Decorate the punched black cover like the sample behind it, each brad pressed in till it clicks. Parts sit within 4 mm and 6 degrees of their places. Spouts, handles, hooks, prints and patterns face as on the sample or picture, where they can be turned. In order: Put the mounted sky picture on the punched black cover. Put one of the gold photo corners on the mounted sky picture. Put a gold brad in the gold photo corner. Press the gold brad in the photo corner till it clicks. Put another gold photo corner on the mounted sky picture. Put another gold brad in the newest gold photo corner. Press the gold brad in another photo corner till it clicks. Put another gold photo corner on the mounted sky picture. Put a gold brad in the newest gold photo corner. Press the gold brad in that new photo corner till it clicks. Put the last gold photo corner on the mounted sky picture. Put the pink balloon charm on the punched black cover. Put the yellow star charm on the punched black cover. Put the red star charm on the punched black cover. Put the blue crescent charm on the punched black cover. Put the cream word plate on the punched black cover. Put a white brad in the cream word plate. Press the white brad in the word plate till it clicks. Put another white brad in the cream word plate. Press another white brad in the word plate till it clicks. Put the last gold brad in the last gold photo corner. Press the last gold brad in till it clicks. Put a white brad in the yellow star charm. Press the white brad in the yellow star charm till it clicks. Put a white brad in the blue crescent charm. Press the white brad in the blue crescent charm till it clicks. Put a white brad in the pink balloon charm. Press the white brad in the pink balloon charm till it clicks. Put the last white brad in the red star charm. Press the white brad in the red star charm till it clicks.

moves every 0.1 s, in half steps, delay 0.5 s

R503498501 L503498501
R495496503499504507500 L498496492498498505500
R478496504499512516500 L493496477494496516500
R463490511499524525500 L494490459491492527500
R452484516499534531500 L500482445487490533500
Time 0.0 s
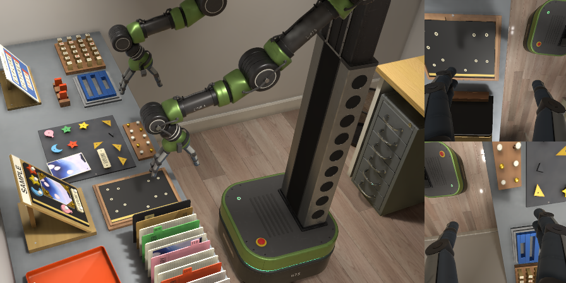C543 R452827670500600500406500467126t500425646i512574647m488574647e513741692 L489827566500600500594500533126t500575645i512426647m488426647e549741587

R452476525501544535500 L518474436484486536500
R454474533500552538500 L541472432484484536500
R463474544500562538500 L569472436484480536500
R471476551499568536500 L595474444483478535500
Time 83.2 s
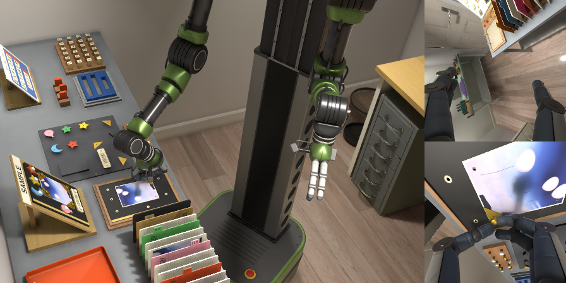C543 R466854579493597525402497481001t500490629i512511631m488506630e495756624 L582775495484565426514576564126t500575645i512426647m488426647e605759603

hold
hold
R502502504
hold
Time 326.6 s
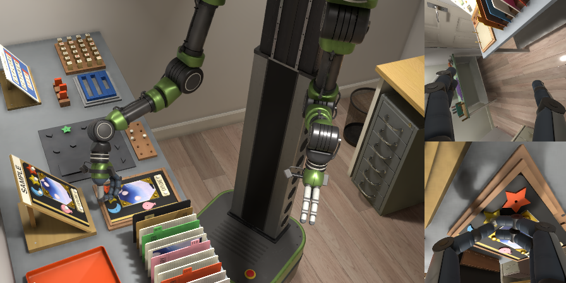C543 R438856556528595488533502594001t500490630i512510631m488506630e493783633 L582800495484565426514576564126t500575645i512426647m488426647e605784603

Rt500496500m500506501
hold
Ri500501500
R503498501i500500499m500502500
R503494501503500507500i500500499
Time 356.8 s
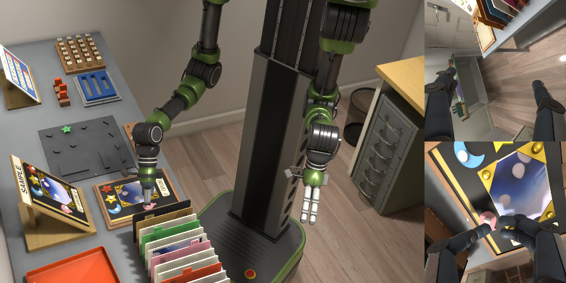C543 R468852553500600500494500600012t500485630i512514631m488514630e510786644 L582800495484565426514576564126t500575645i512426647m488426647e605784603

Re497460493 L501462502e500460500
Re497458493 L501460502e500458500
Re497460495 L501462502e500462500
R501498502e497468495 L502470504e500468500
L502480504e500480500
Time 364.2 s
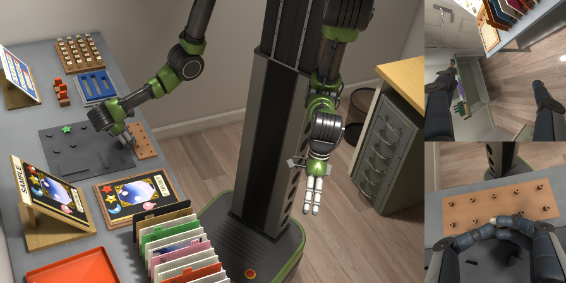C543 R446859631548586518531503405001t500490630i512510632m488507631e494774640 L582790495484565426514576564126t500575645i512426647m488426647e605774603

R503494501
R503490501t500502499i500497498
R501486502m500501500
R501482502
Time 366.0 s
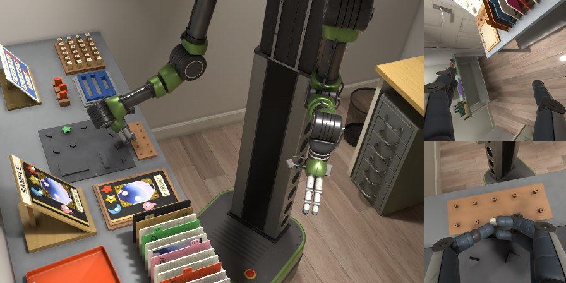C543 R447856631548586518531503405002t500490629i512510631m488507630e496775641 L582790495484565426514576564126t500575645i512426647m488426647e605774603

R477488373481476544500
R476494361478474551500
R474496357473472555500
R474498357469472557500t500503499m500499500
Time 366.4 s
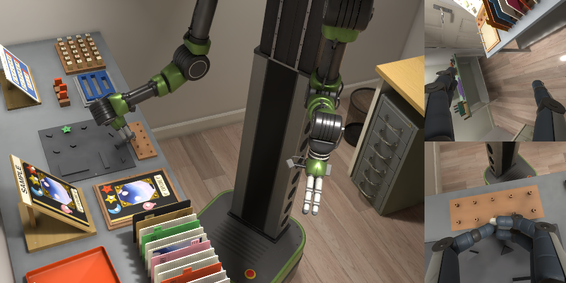C543 R446851628543589518533503406002t500490629i512510631m488507630e499775642 L582790495484565426514576564126t500575645i512426647m488426647e605774603

R474498357467470556500
R472498358465472552500t500503498i500496498
R471500361467472547500t500503498
R474504371470476539500
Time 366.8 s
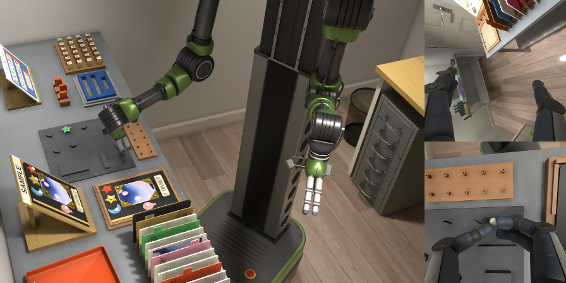C543 R441849608517598513545504411002t500490629i512510631m488508630e502776640 L582790495484565426514576564126t500575645i512426647m488426647e605774603

R478508389475482532500
R484518424482488522500
R490524456488492512500
R497522484494496505500
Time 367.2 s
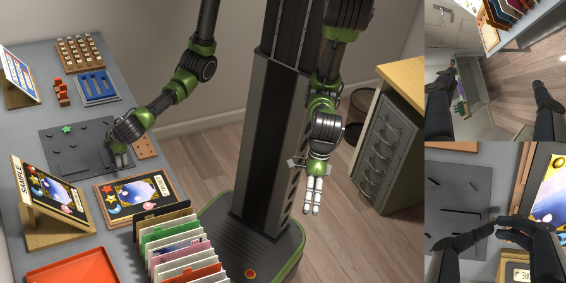C543 R436849584486599497557505418001t500490629i512510631m488507630e505776639 L582790495484565426514576564126t500575645i512426647m488426647e605774603

Rt500502499i500496498
hold
hold
hold
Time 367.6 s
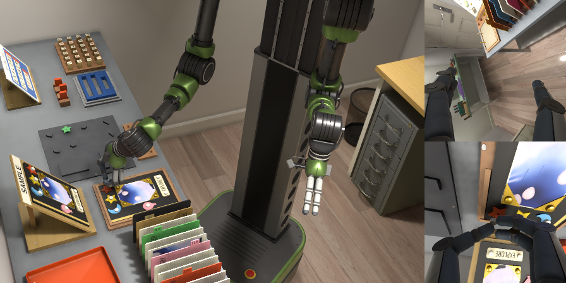C543 R432851566471594482564506424001t500490629i512510631m488507630e503775634 L582790495484565426514576564126t500575645i512426647m488426647e605774603

hold
hold
hold
hold
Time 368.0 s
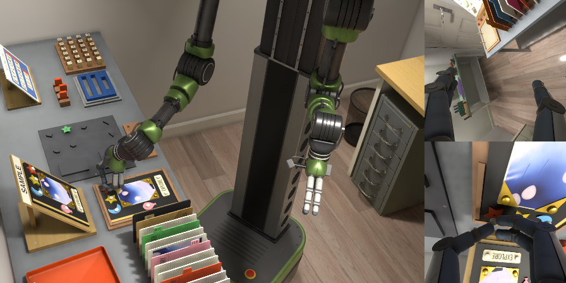C543 R431853565470593480565505424001t500490629i512510631m488507630e503775633 L582790495484565426514576564126t500575645i512426647m488426647e605774603

R502500499
R502502499
R501504497
R499506498
R499508498
R500508500
R501506502
R502506504
R501504502
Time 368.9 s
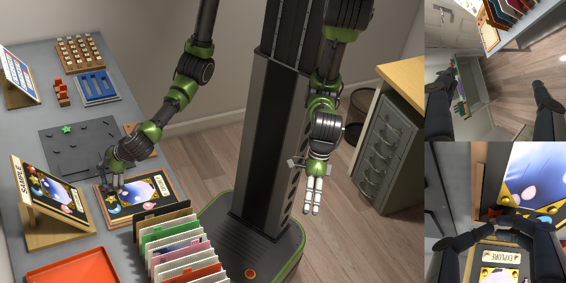C543 R432854565470593480565505424001t500490629i512510631m488507630e503775632 L582790495484565426514576564126t500575645i512426647m488426647e605774603

R501504502
hold
hold
hold
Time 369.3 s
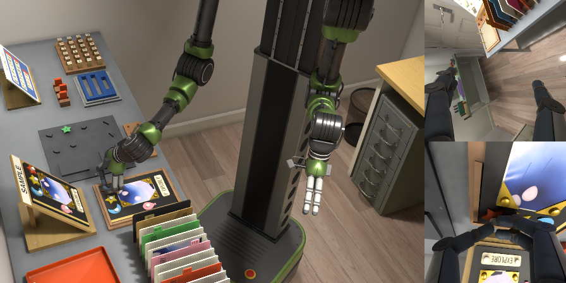C543 R431855564470593480565505424001t500490629i512510631m488507630e502774632 L582790495484565426514576564126t500575645i512426647m488426647e605774603

Ri500498499
Rt500501500i500499500
Rt500499500i500501500m500501500
Rt500497500i500502500m500503500
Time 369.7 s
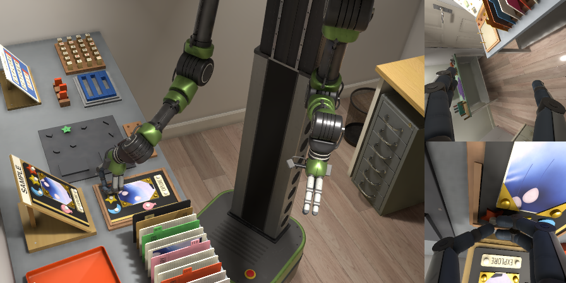C543 R431856565470593480565505424001t500490629i512510631m488507630e502774631 L582790495484565426514576564126t500575645i512426647m488426647e605774603

Rt500496500i500504500m500504500
Rt500496500i500504500m500506500
hold
Rm500503501
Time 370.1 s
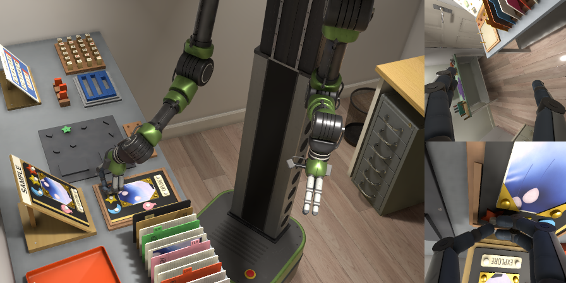C543 R431856565470593480565505424001t500490630i512510631m488507630e502774631 L582790495484565426514576564126t500575645i512426647m488426647e605774603

Rm500502501
R501494502505500491500
R500490500511500481500
R501488497519500471500
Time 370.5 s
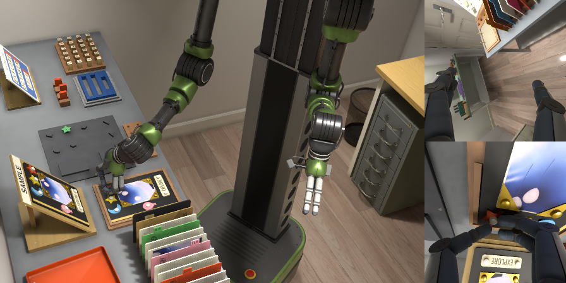C543 R431856565470593480565505424009t500486629i512513631m488511630e502774631 L582790495484565426514576564126t500575645i512426647m488426647e605774603

R506490495523502465500
R514494493526502461500
R519498493526502461500
R518502496519500471500
R511506499
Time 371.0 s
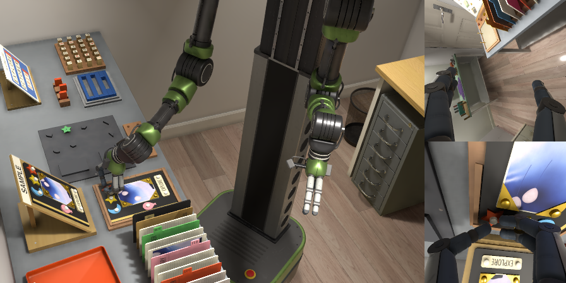C543 R431856565473595482565504424011t500485629i512514631m488514631e501774630 L582790495484565426514576564126t500575645i512426647m488426647e605774603

R505512502
R501518506
R501526506
R502532508t500498502
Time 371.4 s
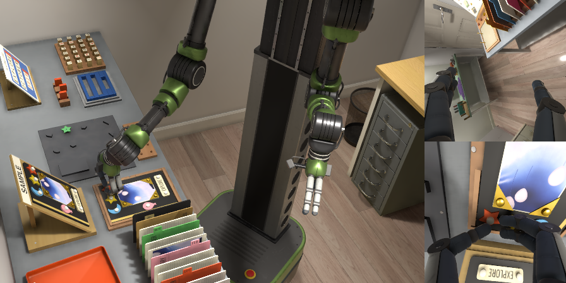C543 R433855564493600495565501424012t500485629i512514631m488514631e494770621 L582790495484565426514576564126t500575645i512426647m488426647e605774603

R501536506
R503536505t500495506
Rt500493507
Rt500492509
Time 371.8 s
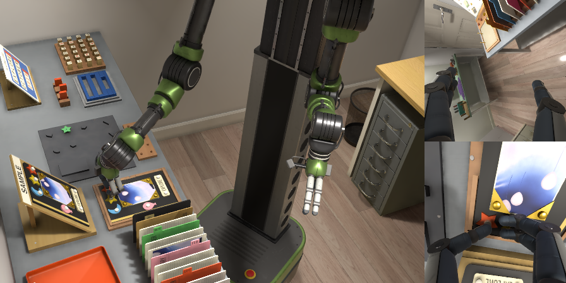C543 R435856564500600500565500424010t500487628i512514631m488514631e491768617 L582790495483565426514576564126t500575645i512426647m488426647e605774603

Rt500491510
Rt500489511
Rt500488512
Rt500487512
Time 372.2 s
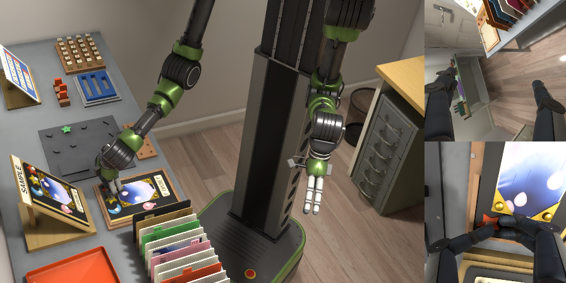C543 R434857564499600500565500424007t500490624i512514631m488514630e490767616 L583790495483565426514576563126t500575645i512426647m488426647e605774603

R504534505t500486513m500499501
Rt500484514
R504528505
R505518502
R506506499t500483513
R506494499t500484511
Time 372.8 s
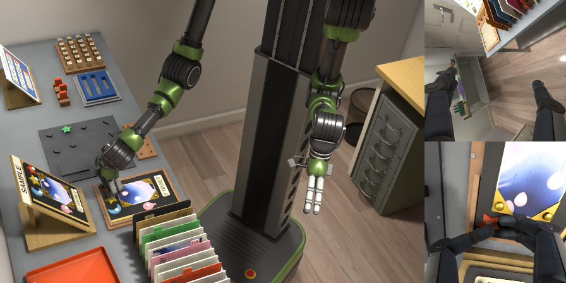C543 R434857564499600500565501424007t500490624i512514631m488514630e490767616 L583790495483565426513576563126t500575645i512426647m488426647e605774603

R504484500t500485509m500501499
R502478504t500486507
R500472504t500489504
R500466504t500502497
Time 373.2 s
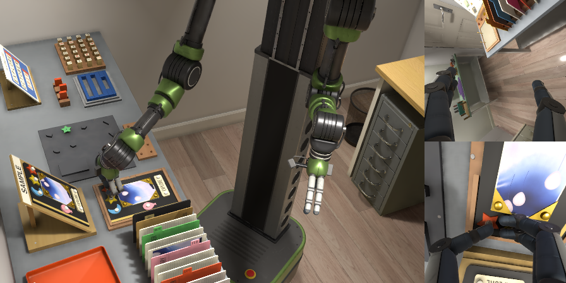C543 R434856564499600500565501424008t500488628i512514631m488513631e490767616 L583790495483565426513576563126t500575645i512426647m488426647e605774603

R502470504t500510493
Rt500511493
hold
hold
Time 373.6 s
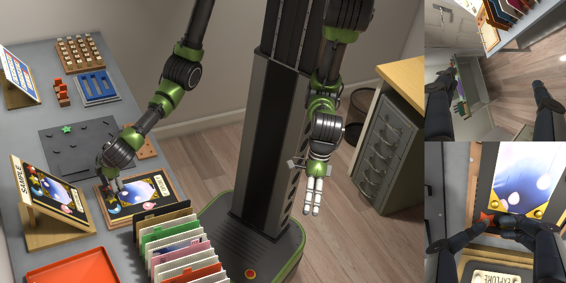C543 R435854563500600501565501424023t500474637i512514631m488514630e492769617 L582790494484565426514576564126t500575645i512426647m488426647e605775603

hold
hold
hold
hold
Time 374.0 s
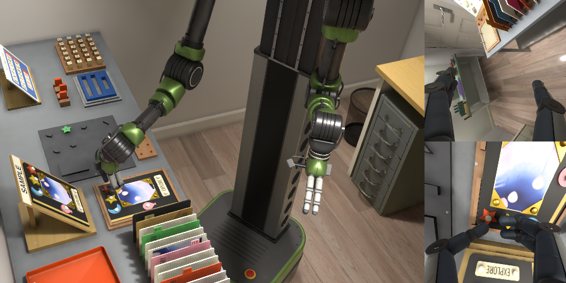C543 R435850564500600500565500424014t500483631i512514631m488514630e493769619 L582790495483565426514576564126t500575645i512426647m488426647e605774603

R505492502500498500500t500492499i500508499m500508500
R508484503500496500500t500484499i500517499m500517500
R513472505500492500500t500478508i500523508m500522509
R517464507500488500500m500517508
R522452509500482500500i500510506m500510506
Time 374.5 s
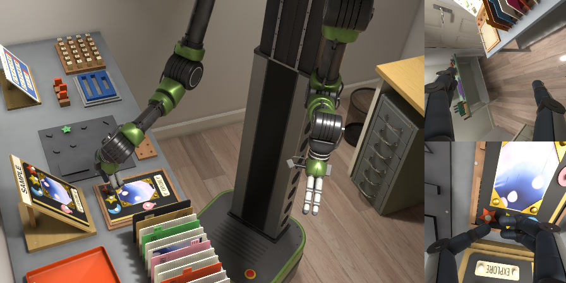C543 R435850564500600500565500424013t500484630i512514631m488514630e493769619 L582790495484565426514576564126t500575645i512426647m488426647e605774603

R524442509500478500500
R528434509500472500500
R531428510500470500500
R531430510500470500500
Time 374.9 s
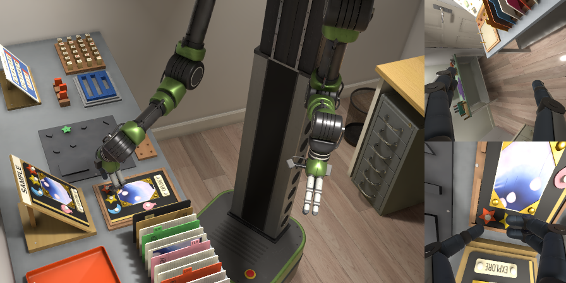C543 R436848564500600500567500426040t500470631i512528632m488528632e494770620 L582790495484565426514576564126t500575645i512426647m488426647e605774603

R528436509500472500500
R524446509500478500500
R519454507500484500500
R516466506500490500500
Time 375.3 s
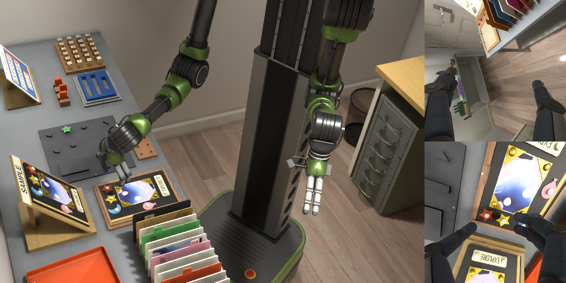C543 R439839565500600500575500434060t500461638i512538638m488538638e498772626 L582790495484565426514576564126t500575645i512426647m488426647e605774603

R511474504500492500500
hold
R504492503
hold
